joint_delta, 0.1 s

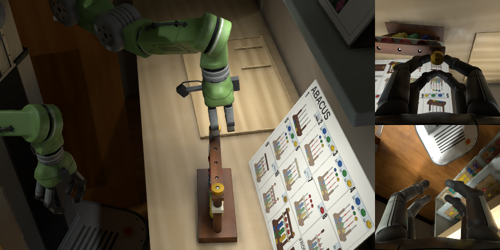R joints -8 -65 30 130 141 116 87, 168 -186 42, 0 0 -100, 46 89 0, 30, tips 18 -23 146, 18 23 147, -18 23 147, -18 -23 147. L joints -25 -3 77 40 50 -141 8, 517 12 191, 9 3 -99, -34 94 0, 21, tips 18 18 146, 18 -20 147, -18 -6 146, -18 5 146. Torso joints 708. Base. Camera 721 -854 982, -24 71 -66, 96 29 -4

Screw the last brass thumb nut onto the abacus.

R500500500500500500500501t500499500i500501500m500501500r500499500 L500498500501500500500485t500489495i500517494m500515493r500485493
